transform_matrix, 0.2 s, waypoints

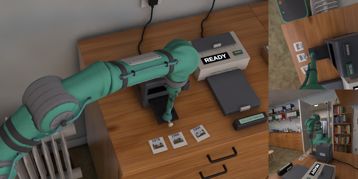R 728 188 40, 0 0 -100, 9 100 0, 0. Camera 351 -416 1171, 22 53 -82, 95 -32 5
matrix: -0.996 0.093 -0.001 0.728 0.093 0.996 -0.001 0.188 0.001 -0.001 -1.000 0.040; gripper: 0.000

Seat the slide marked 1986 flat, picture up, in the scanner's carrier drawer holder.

matrix: -0.996 0.085 -0.001 0.727 0.085 0.996 -0.001 0.188 0.001 -0.001 -1.000 0.040; gripper: 0.040
